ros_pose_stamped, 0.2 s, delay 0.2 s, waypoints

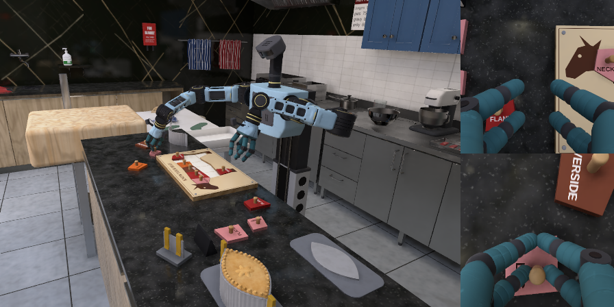R 600 -314 38, 23 -35 -91, -83 -55 0, 0, tips 19 -6 131, 19 7 131, -19 13 131, -19 -13 131. L 447 328 183, 42 0 -91, 0 -100 0, 24, tips 19 20 131, 19 -20 131, -19 -20 131, -19 20 131. Base. Camera 1043 1321 612, -46 -82 -34, -88 48 3
right_pose: {position: {x: 0.6000, y: -0.3144, z: 0.0377}, orientation: {x: 0.861, y: -0.461, z: 0.189, w: 0.104}}
right_gripper: {position: 0.0000}
right_thumb: {thumb_x: 0.0186, thumb_y: -0.0062, thumb_z: 0.1307}
right_index: {index_x: 0.0186, index_y: 0.0066, index_z: 0.1306}
right_middle: {middle_x: -0.0186, middle_y: 0.0132, middle_z: 0.1309}
right_ring: {ring_x: -0.0186, ring_y: -0.0133, ring_z: 0.1309}
left_pose: {position: {x: 0.4474, y: 0.3277, z: 0.1828}, orientation: {x: -0.976, y: 0.001, z: -0.217, w: 0.001}}
left_gripper: {position: 0.0242}
left_thumb: {thumb_x: 0.0186, thumb_y: 0.0201, thumb_z: 0.1313}
left_index: {index_x: 0.0186, index_y: -0.0203, index_z: 0.1311}
left_middle: {middle_x: -0.0186, middle_y: -0.0204, middle_z: 0.1310}
left_ring: {ring_x: -0.0186, ring_y: 0.0203, ring_z: 0.1308}
base: {forward: 0.0000, left: 0.0000, turn_left: 0.000}

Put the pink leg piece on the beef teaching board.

right_pose: {position: {x: 0.5973, y: -0.3095, z: 0.0933}, orientation: {x: 0.893, y: -0.395, z: 0.195, w: 0.088}}
right_thumb: {thumb_x: 0.0186, thumb_y: -0.0029, thumb_z: 0.1292}
right_index: {index_x: 0.0186, index_y: 0.0015, index_z: 0.1283}
right_middle: {middle_x: -0.0186, middle_y: 0.0070, middle_z: 0.1288}
right_ring: {ring_x: -0.0186, ring_y: -0.0069, ring_z: 0.1287}
left_pose: {position: {x: 0.4475, y: 0.3276, z: 0.1833}, orientation: {x: -0.976, y: -0.004, z: -0.216, w: 0.003}}
left_gripper: {position: 0.0244}
left_thumb: {thumb_x: 0.0186, thumb_y: 0.0198, thumb_z: 0.1310}
left_middle: {middle_x: -0.0186, middle_y: -0.0202, middle_z: 0.1312}
left_ring: {ring_x: -0.0186, ring_y: 0.0204, ring_z: 0.1307}
base: {forward: 0.0001, left: -0.0005, turn_left: 0.000}
